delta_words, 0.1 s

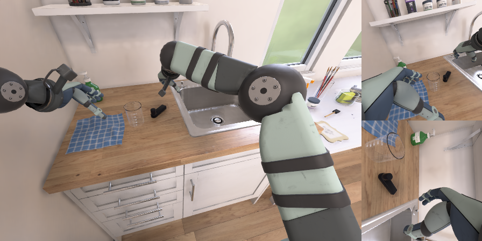R -35 308 569, 34 86 39, -69 -6 72, 60, tips 13 3 105, 20 76 105, 5 75 105, -8 34 56. L -220 246 352, 53 79 30, 44 5 -90, 81, tips 13 10 103, 18 -89 104, 3 -89 105, -11 -90 102. Camera 477, 0 65 76, 100 0 0

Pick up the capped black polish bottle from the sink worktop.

R left 29 down 25 away 33 tipaway 4 ccw 6 tipright 5 open 1t500499500i500500500m500500500r500500500 L right 18 down 9 away 8 tipaway 3 ccw 3 tipright 8
